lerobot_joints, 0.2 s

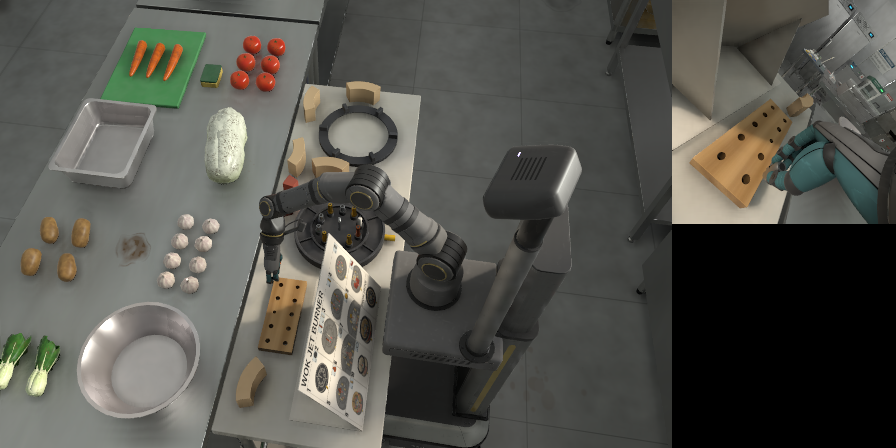R joints 18 45 8 87 36 62 -122, 500 11 89, 0 0 -100, 1 100 0, 9, tips 13 26 105, 18 48 106, 4 49 105. Torso joints 574. Base. Camera 181 781 1560, 10 -55 -83, -99 -16 -1
{"j1.pos": 17.5, "j2.pos": 44.6, "j3.pos": 7.5, "j4.pos": 87.4, "j5.pos": 36.0, "j6.pos": 61.5, "j7.pos": -122.5, "grip.pos": 12, "thumb_x.pos": 12.6, "thumb_y.pos": 26.2, "thumb_z.pos": 104.6, "index_x.pos": 17.9, "index_y.pos": 47.5, "index_z.pos": 106.2, "middle_x.pos": 3.7, "middle_y.pos": 48.9, "middle_z.pos": 105.1, "t1.pos": 574.0, "forward.pos": 0.0, "left.pos": 0.0, "turn_left.pos": 0.0}

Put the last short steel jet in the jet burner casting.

{"j1.pos": 26.6, "j2.pos": 39.3, "j3.pos": 5.7, "j4.pos": 96.7, "j5.pos": 35.1, "j6.pos": 63.3, "j7.pos": -131.8, "grip.pos": 0, "thumb_x.pos": 14.6, "thumb_y.pos": 35.2, "thumb_z.pos": 102.6, "index_x.pos": 17.2, "index_y.pos": 40.6, "index_z.pos": 103.9, "middle_x.pos": 3.8, "middle_y.pos": 47.8, "middle_z.pos": 104.8, "t1.pos": 574.0, "forward.pos": 0.1, "left.pos": -0.1, "turn_left.pos": 0.0}
